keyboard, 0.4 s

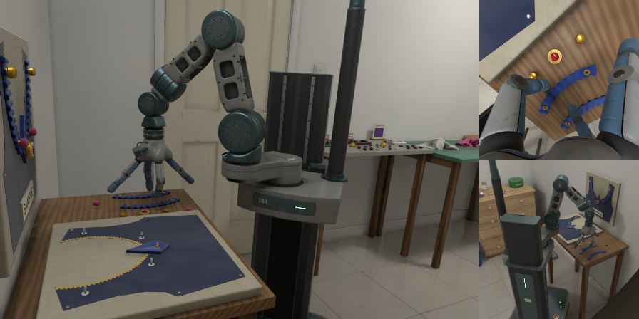R -244 343 1013, 1 100 -1, -52 1 85, 54, tips 0 -37 157, 124 0 138, 0 36 157, -124 0 138. Base. Camera 400, 1 22 97, 100 -6 0

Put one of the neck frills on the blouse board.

> f8 w1 x1
